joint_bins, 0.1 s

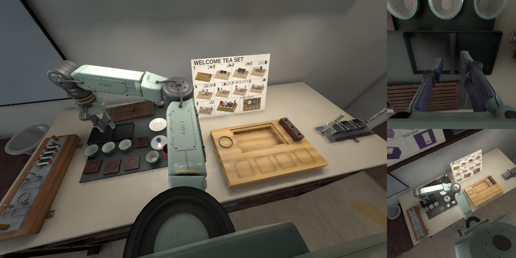R joints 11 98 -84 86 -82 97 -104, 700 306 77, 0 0 -100, -1 100 0, 32. Torso joints 604. Base. Head -11 50. Camera 231 -14 529, 63 -12 -77, -19 -98 0

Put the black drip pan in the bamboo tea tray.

128 128 128 128 128 128 128 67 128 128 128 128 128 128
